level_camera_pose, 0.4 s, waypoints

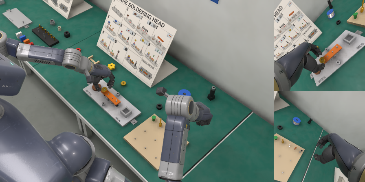R 193 905 653, 0 100 0, 74 0 67, 30, tips 15 24 124, 24 69 125, 6 69 125, -10 40 66, -22 39 59. L -151 1028 948, 0 100 0, -87 0 -50, 33, tips 15 -23 124, 24 -71 125, 6 -71 125, -10 -40 66, -22 -39 60. Base. Camera 1097, 0 74 67, 100 0 0
R548726413500600500574500567030t500500500i500500500m500500500r500500500l500500500 L462757487500600500413500450033t500500500i500500500m500500500r500500500l500500500 B500500500

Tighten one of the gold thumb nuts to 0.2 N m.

Rt499500500i500501500m500501500r500499500 L462760487500600500413500450033t500501500i500499500m501499500
